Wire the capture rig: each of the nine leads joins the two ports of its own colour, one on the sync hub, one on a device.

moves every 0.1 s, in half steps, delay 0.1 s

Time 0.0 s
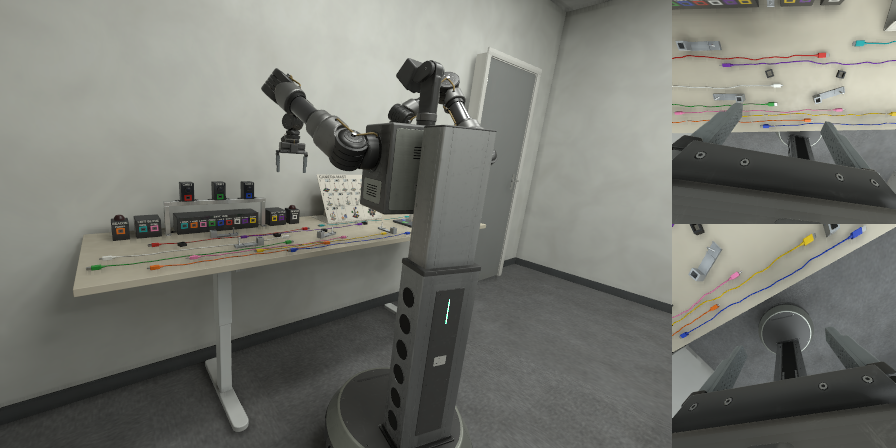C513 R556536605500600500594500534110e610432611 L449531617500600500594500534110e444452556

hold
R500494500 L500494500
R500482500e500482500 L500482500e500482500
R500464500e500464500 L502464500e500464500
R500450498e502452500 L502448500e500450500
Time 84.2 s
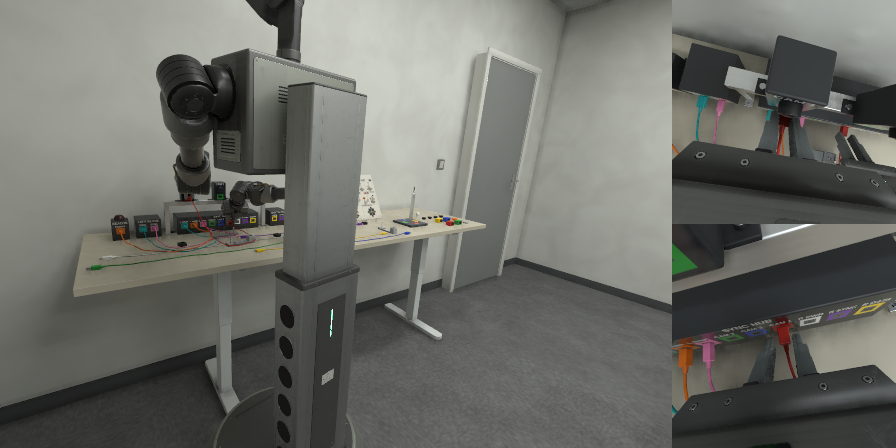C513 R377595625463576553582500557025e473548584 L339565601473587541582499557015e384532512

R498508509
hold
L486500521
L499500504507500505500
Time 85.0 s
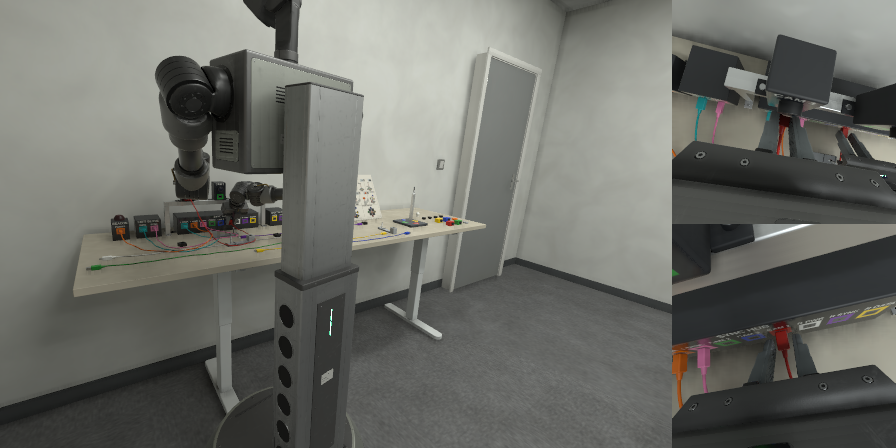C513 R376596627464577553582500557025e473548584 L339565601471586543582499557015e384536509

hold
R500500500500500500504 L503498497500502500514
hold
hold
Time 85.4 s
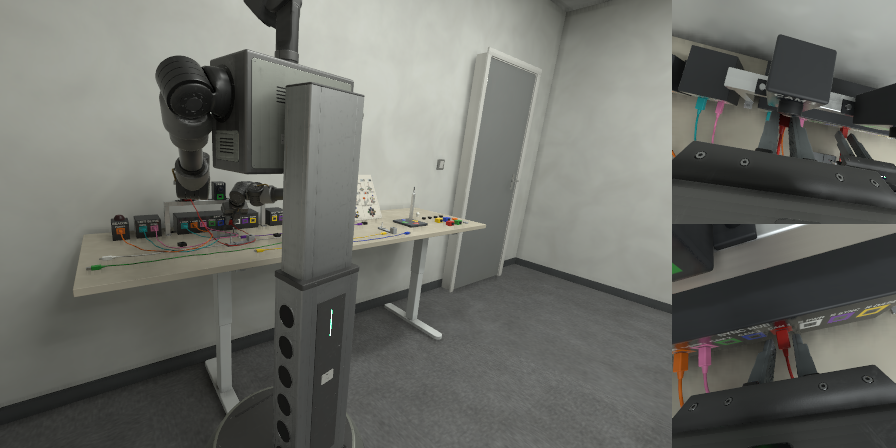C513 R376597626464577553582500557029e473548584 L339565601471586543582499557027e384536509

hold
R502498500 L502496498
R505490495 L507480484500498500500
R510480488 L510464463500494500500
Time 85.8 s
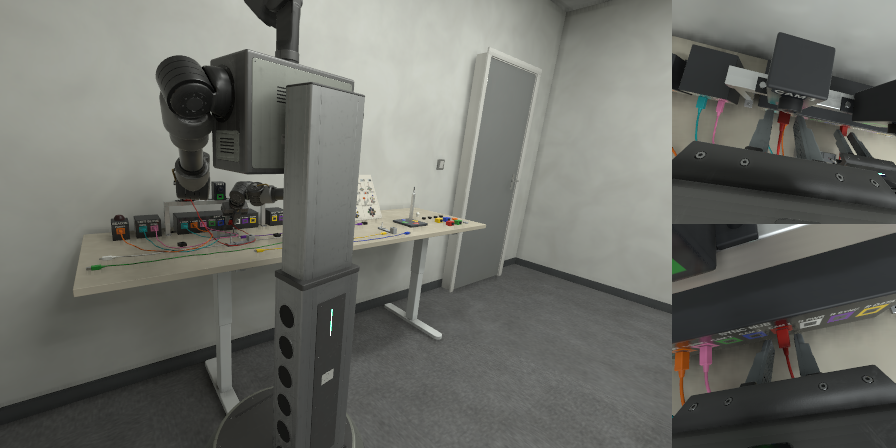C513 R376596626464577552582500557029e473548584 L340563600471586543582499557029e384537508

R519470473 L501476430500482500500
R527468463500498500505 L489504402502472502500
R535476453498496498500 L480532388502466502500
R540486450497496497509 L475540387502464502500
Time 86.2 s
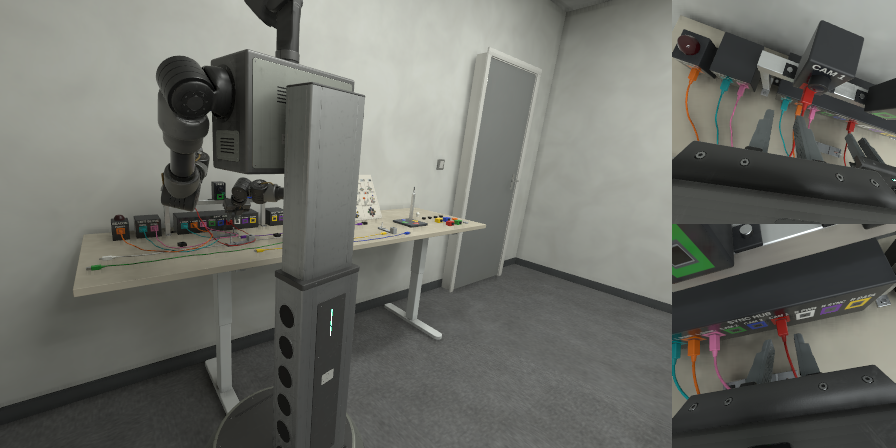C513 R382590619463577552581500558029e479551584 L338562583463585539572499570029e376545494

R544494447495496497500 L475542387500462502500
R547496451495494497504 L475540385500462502500
R548498449495494497500 L474538381500460502500
R546498447497494497500 L474534383500462502500
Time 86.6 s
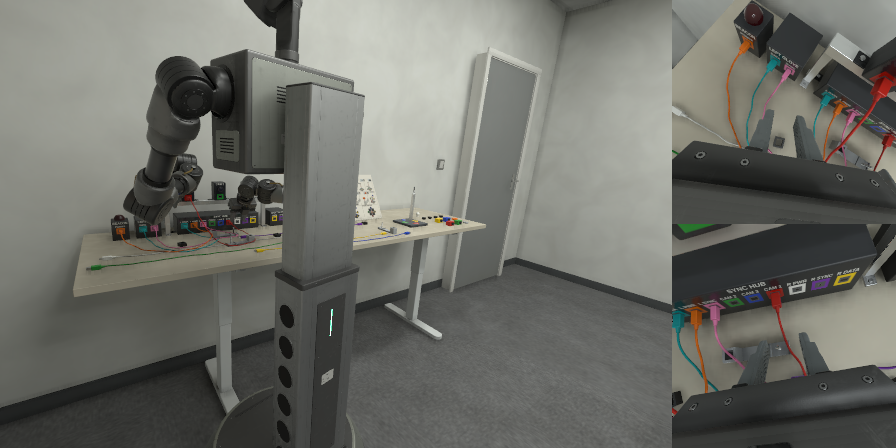C513 R391589609463580548579500561042e489554581 L334570560453584529551499586029e361547474

R546500447497494497500 L474532381500462502500
R548500447495494497504 L473530379500462502500
R548502447495496495500 L473526377500460502500
R546502447495496495500 L473522379500462502500
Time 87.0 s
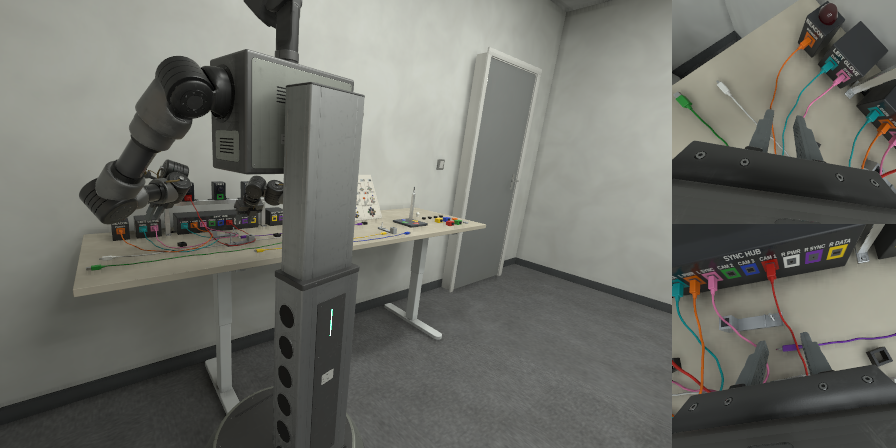C513 R400589598463582544577500564046e497557579 L329576536446583516527499596029e346541457

R543504452497494497500 L473522379498462502500
R538504457498494498500 L476520380498462502500
R532504466497496497500 L475520378498460502500e464460430
R522504477 L477520378498462502500
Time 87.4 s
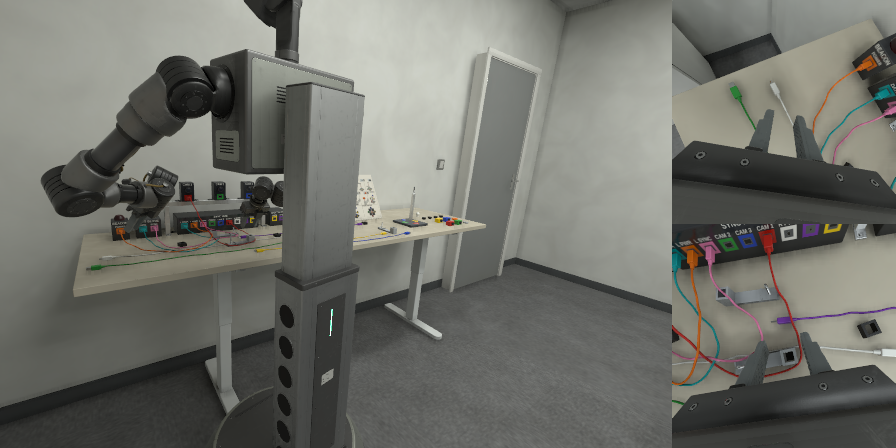C513 R408589589463583541574500567046e504556579 L324581511442581501501499600029e337534441

R510502488 L477522378499462504500
L477522378498462502500
L478520380498462502500
R500500500 L478520380498462502500
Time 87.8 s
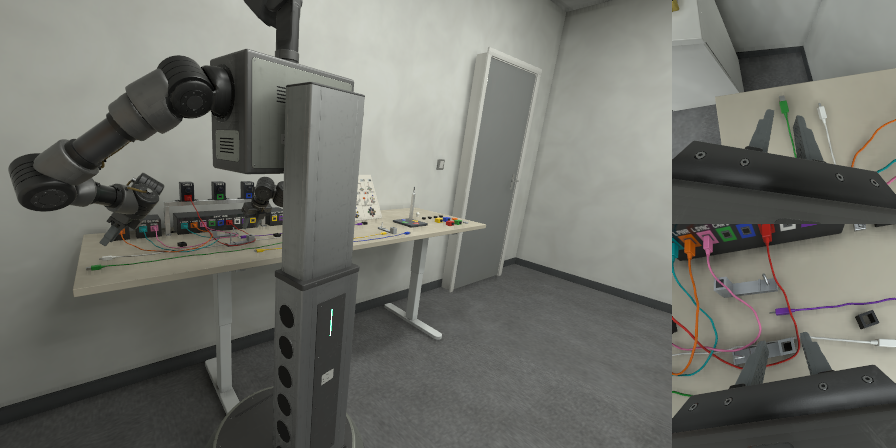C513 R410590588464584541574500567046e505556580 L319585487442580485474500597029e335528426

L480522381498462502500e502480436
L480526381498462502500
L481532383497464503500
L482536389497464503500
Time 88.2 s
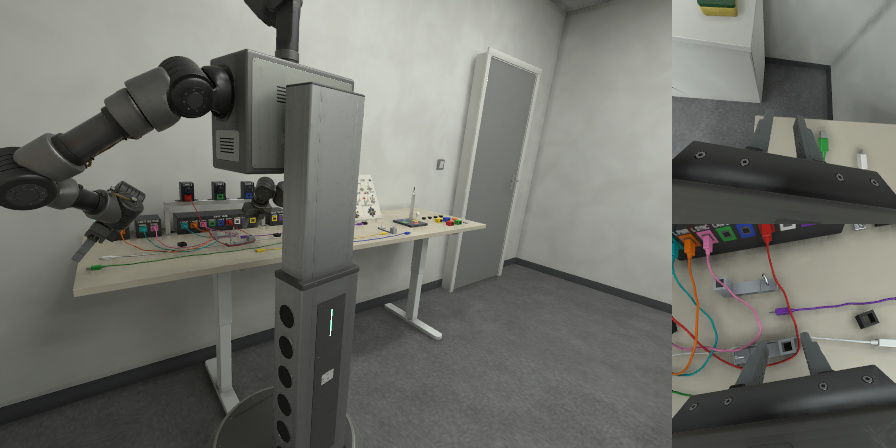C513 R410590588464584541574500567046e505556580 L315590462447579469450500586029e337526414

L486532409498470502500
L490526435498478502500e526514468
L496516464498488502500e520514479
Le512508489
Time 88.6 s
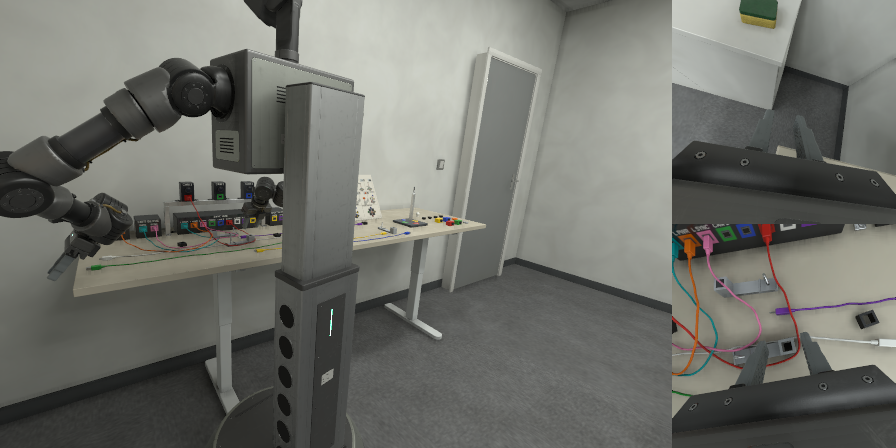C513 R410590588464584541574500567046e505556580 L313596448452578460436500577029e342528407

L500500500
hold
hold
hold
R500518500
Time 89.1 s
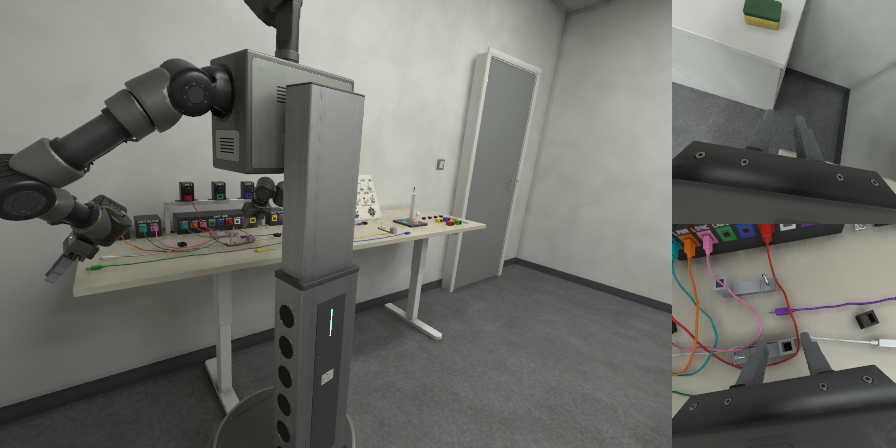C513 R410590588464584541574500567046e505556580 L313596448451578460436500577029e343528406

R500536500
R502550502
R500548502
R502538500
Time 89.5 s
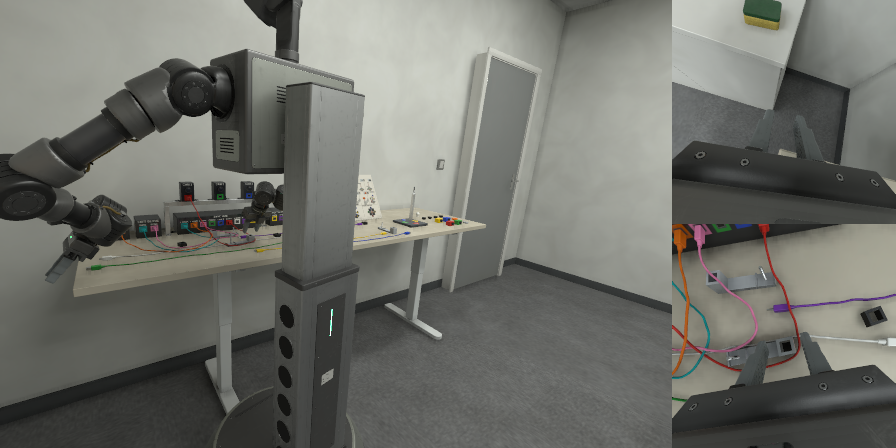C513 R410597588464584541575500567046e505555582 L313596448451578460436500577029e343528406

R500522498
hold
R500502500
hold
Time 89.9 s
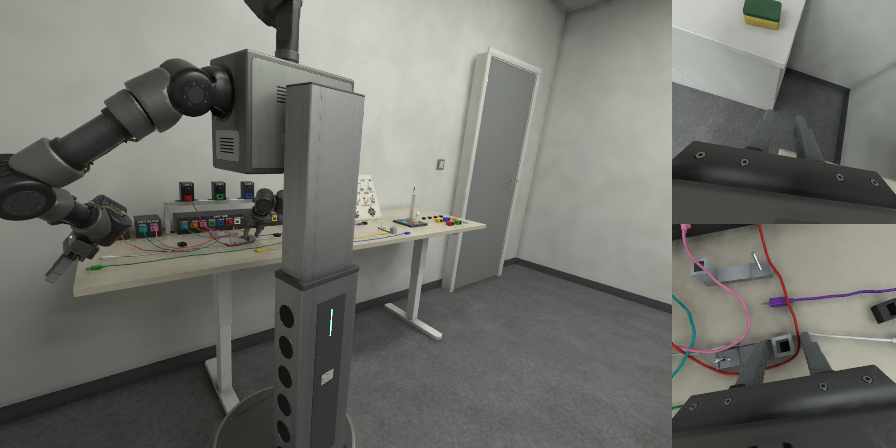C513 R410601588464584541574500567046e505554583 L313596448451578460436500577029e343528406

R500500500500500500460
R500500500500500500460
R500500500500500500460
hold
R500498500500500500470
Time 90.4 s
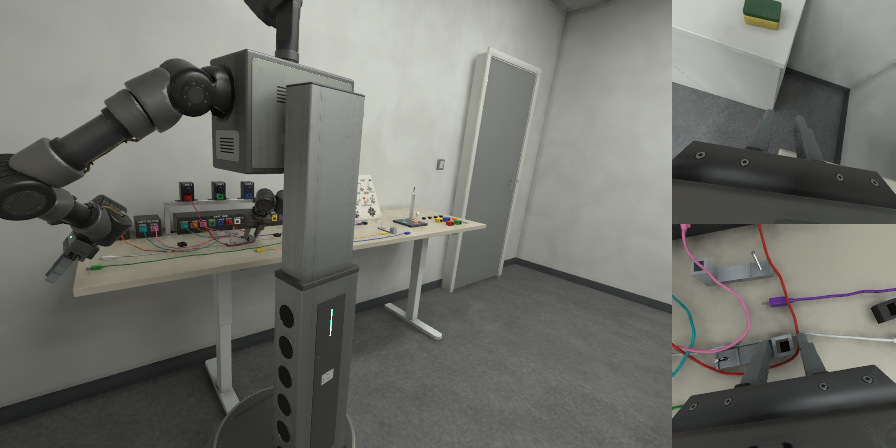C513 R410601588464584541574500567026e505554583 L313596448451578460436500577029e343528406

hold
R502488500
R503472497
R503458495
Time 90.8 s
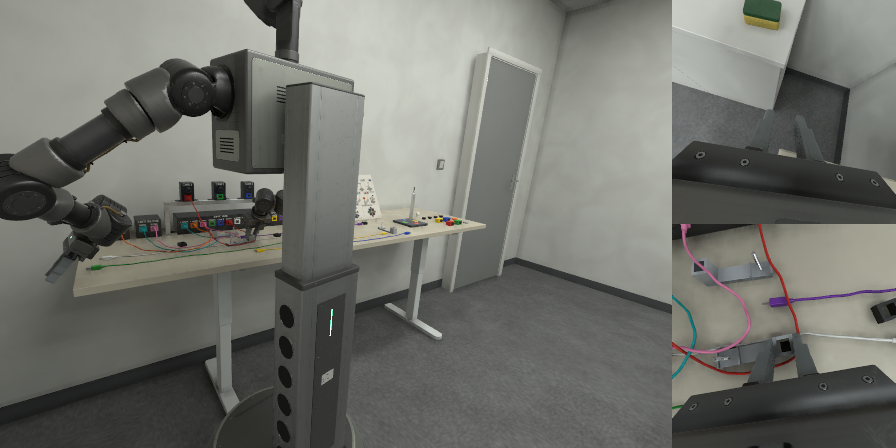C513 R410600588464584541574500567025e506555583 L313596448451578460436500577029e343528406

R503456493
R502466498
R502484500
hold
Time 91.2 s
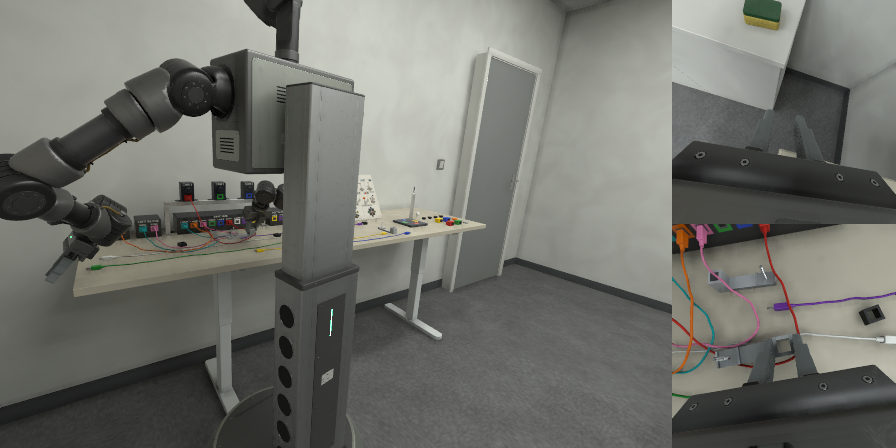C513 R410592587464584541574500567025e506556581 L313596448451578460436500577029e343528406

hold
R500498500
hold
R501498494
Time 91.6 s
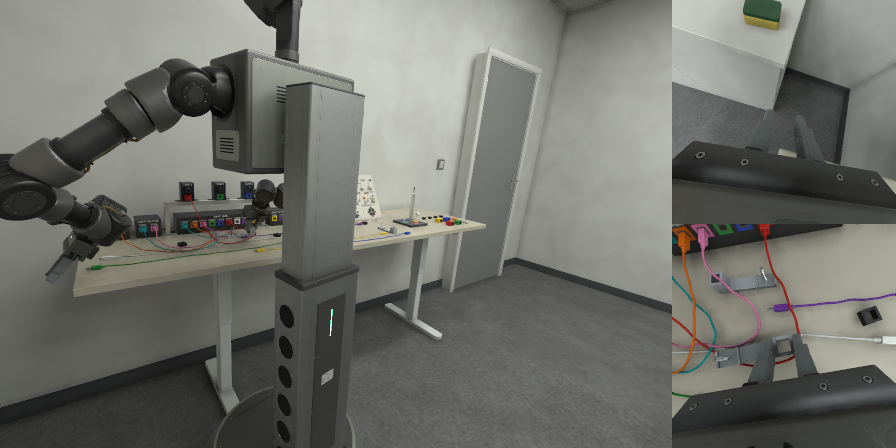C513 R410592587464584541574500567025e506555581 L313596448451578460436500577029e343528406

R510500473
R523498448e500478539
R532498421500498500500
R532498403
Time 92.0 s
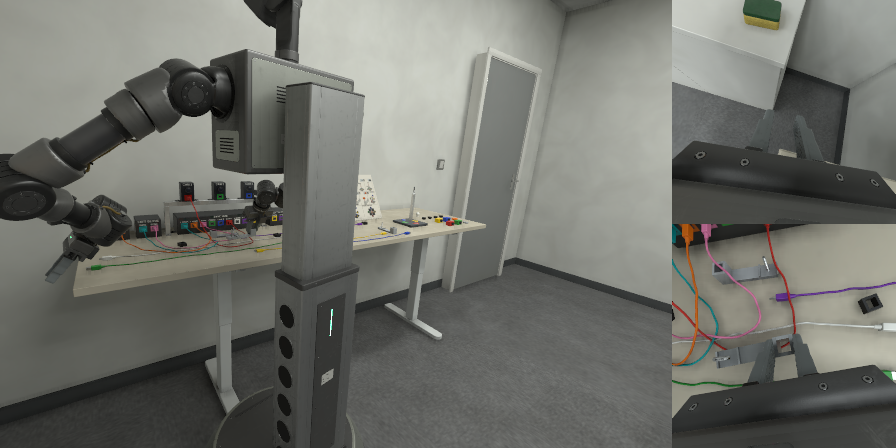C513 R414592578463583541574499567025e504551589 L313596448451578460436500577029e343528406

R520502393498498500500
R503504391498498500500
R482504391498496498500
R468504392
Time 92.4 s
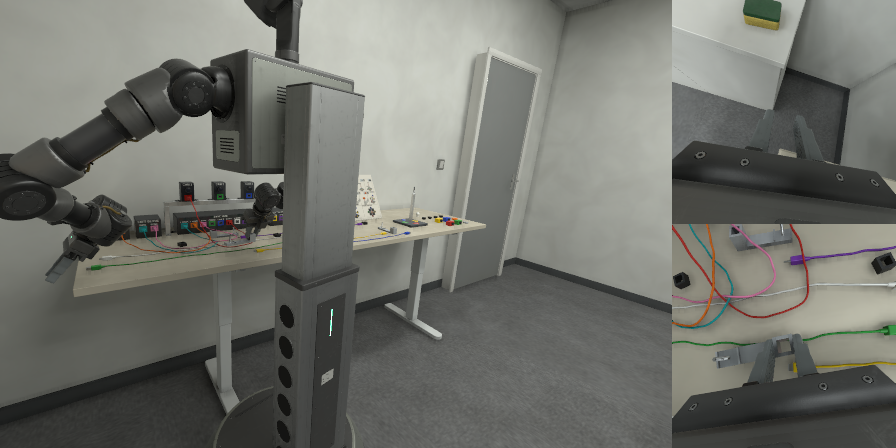C513 R415593557463584540573500568025e491549590 L313596448451578460436500577029e342528406

R460504394500498500500
R458508401500496500500
R462518418
R470532437498498500500
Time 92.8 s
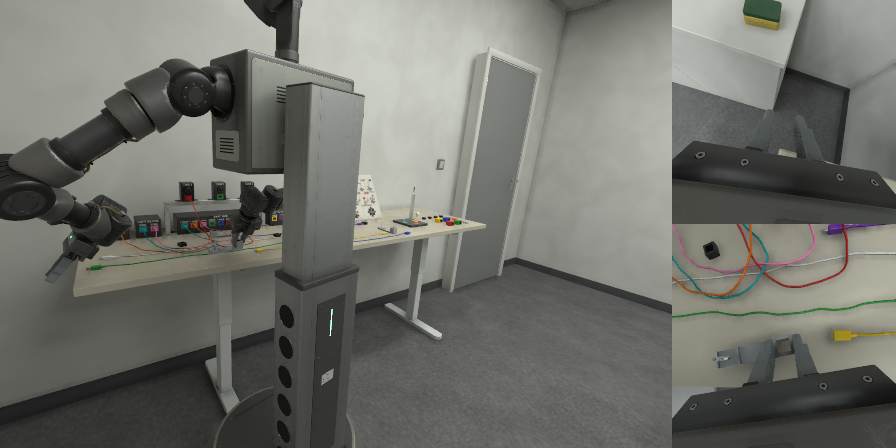C513 R407595537462584539572499570025e475553577 L313596448451578460436500577029e342528406

R484536467
R495536487500498500517
R502522500
R502508502498500500500
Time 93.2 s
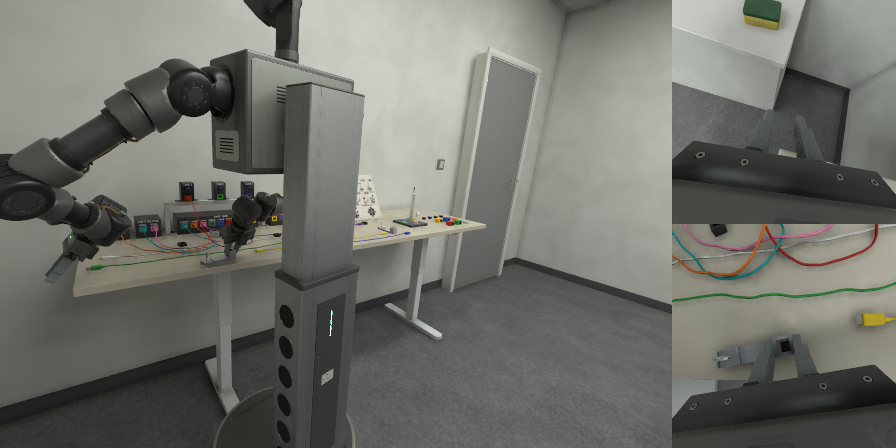C513 R405601533462584540571499570035e471553574 L313596448451578460436500577029e343528406

hold
R500496500
R500476500
R500456500
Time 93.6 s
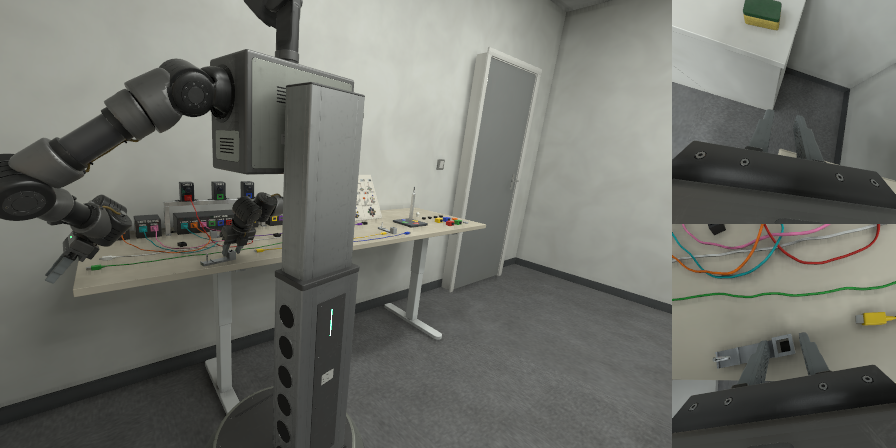C513 R405600533462584539571500570042e472553574 L313596448451578460436500577029e343528406

R500446500
R500450500
R500468500
hold
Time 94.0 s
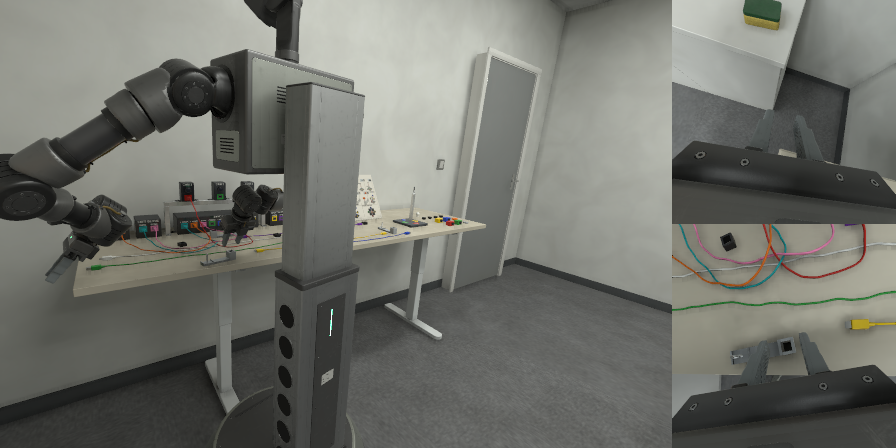C513 R405590533462584539571500570042e472554573 L313596448451578460436500577029e343528406

R500498500
hold
hold
R484496520502502502500
R466490540
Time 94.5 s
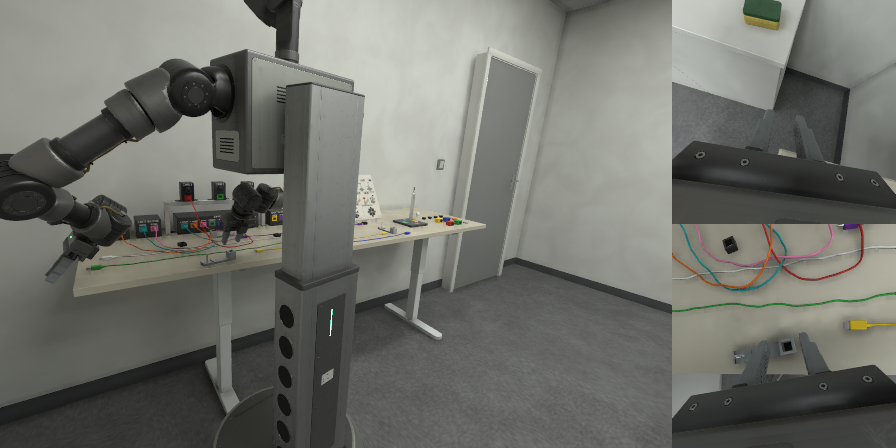C513 R404590534462584539572500570042e472554573 L313596448451578460436500577029e343528406

R449486564502506502500
R437482577500506502500
R431480585503508503500
R429478585503506503500
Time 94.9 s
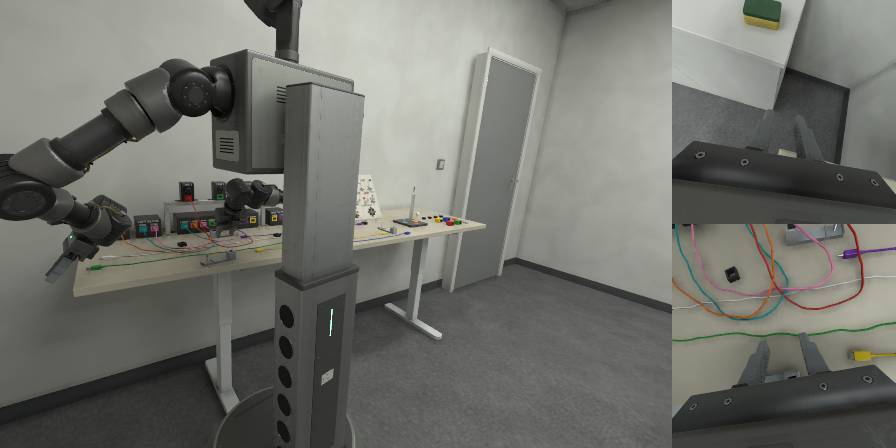C513 R392587548463583542575500567042e471553575 L313596448451578460436500577029e343528406

R428480583503506503500
R430482583503506503496
R434486582505506503500
R436490582505506503489
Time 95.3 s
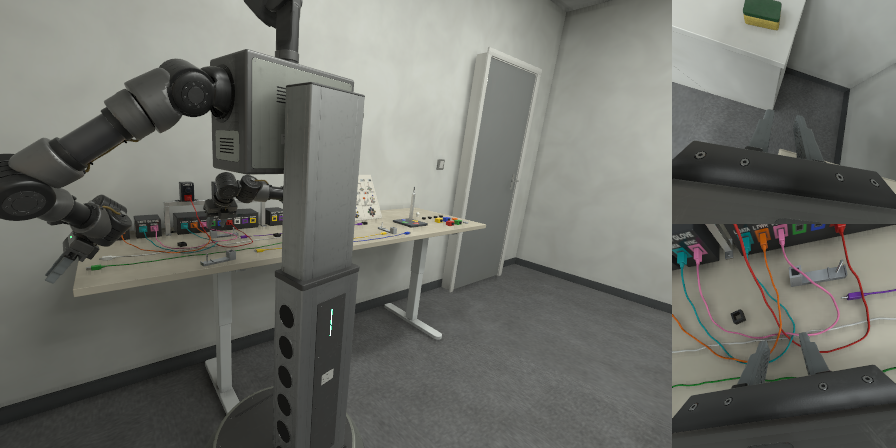C513 R378583565463581545577500563042e466550576 L313596448451578460436500577029e343528406

R439496579503506503500
R441500576503506503483
R442504574503506503500
R444506572505504503489
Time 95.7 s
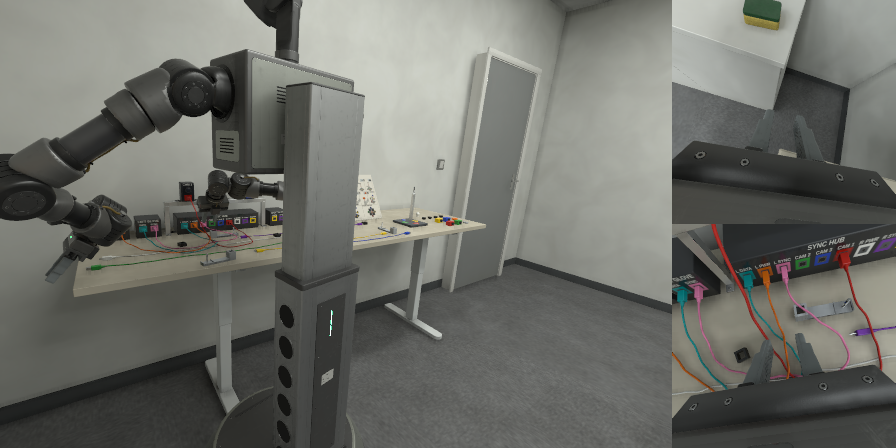C513 R366583581464580549580500560025e460546577 L313596448451578460436500577029e343528406

R445508565505504503500
R443510558503504503500
R443510549
R445510541
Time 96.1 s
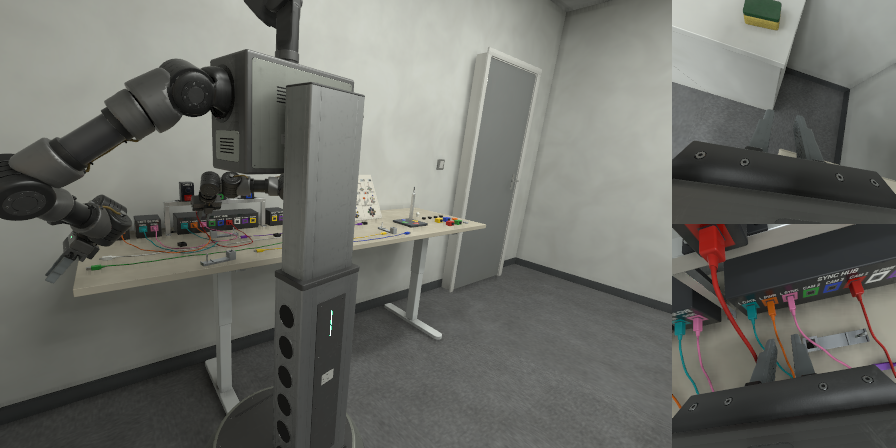C513 R355585593464578551582500557021e451540577 L313596448451578460436500577029e343528406

R452510533502500502500
R458510525502502502500
R475506516
hold
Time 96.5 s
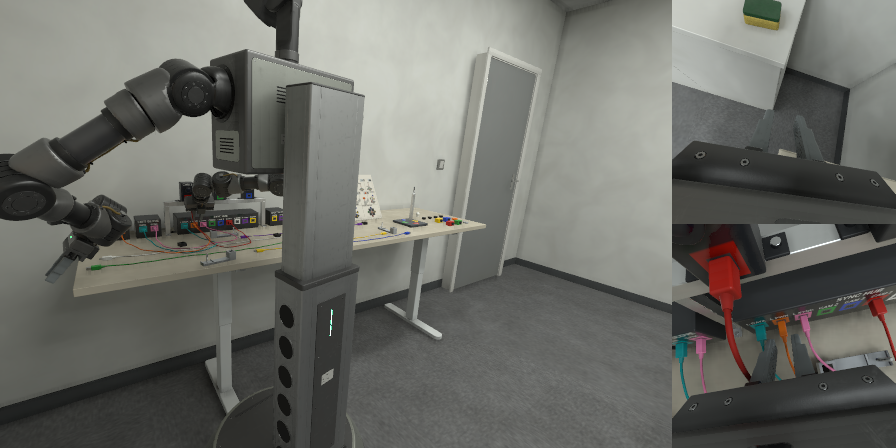C513 R347587599465578552582500557021e443535575 L313596448451578460436500577029e343528406

R498498500
R500498500
hold
hold
hold
